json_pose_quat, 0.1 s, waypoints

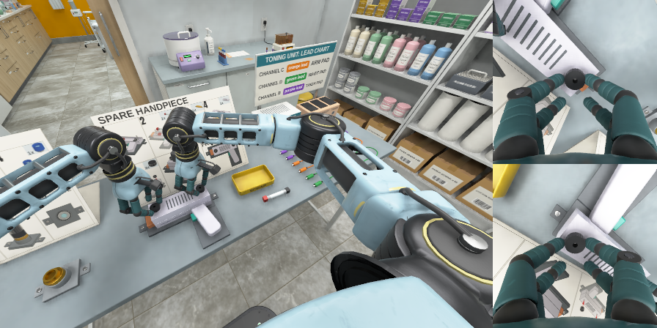R 508 -72 79, 5 5 -100, -63 78 1, 25, tips 19 -21 131, 19 20 131, -19 21 131, -19 -21 131. L 506 67 76, -5 -5 -100, -70 71 0, 24, tips 19 19 131, 19 -21 131, -19 -21 131, -19 20 131. Base. Camera 125 -40 535, 61 -34 -72, -49 -87 0
{"right": {"position": [0.508, -0.072, 0.079], "rotation": [0.031, -0.335, 0.942, 0.015], "gripper": 0.025, "thumb": [0.019, -0.021, 0.131], "index": [0.019, 0.020, 0.131], "middle": [-0.019, 0.021, 0.131], "ring": [-0.019, -0.021, 0.131]}, "left": {"position": [0.506, 0.067, 0.076], "rotation": [0.033, 0.380, -0.924, 0.011], "gripper": 0.024, "thumb": [0.019, 0.019, 0.131], "index": [0.019, -0.021, 0.131], "middle": [-0.019, -0.021, 0.131], "ring": [-0.019, 0.020, 0.131]}, "base": [0.000, 0.000, 0.000]}

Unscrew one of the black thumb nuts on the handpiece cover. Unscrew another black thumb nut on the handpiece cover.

{"right": {"position": [0.508, -0.071, 0.079], "rotation": [0.033, -0.355, 0.934, 0.013], "gripper": 0.017, "thumb": [0.019, -0.016, 0.131], "index": [0.019, 0.014, 0.131], "middle": [-0.019, 0.016, 0.131], "ring": [-0.019, -0.016, 0.131]}, "left": {"position": [0.506, 0.068, 0.076], "rotation": [0.033, 0.400, -0.916, 0.011], "gripper": 0.019, "thumb": [0.019, 0.020, 0.131], "index": [0.019, -0.016, 0.131], "middle": [-0.019, -0.016, 0.131], "ring": [-0.019, 0.015, 0.131]}}
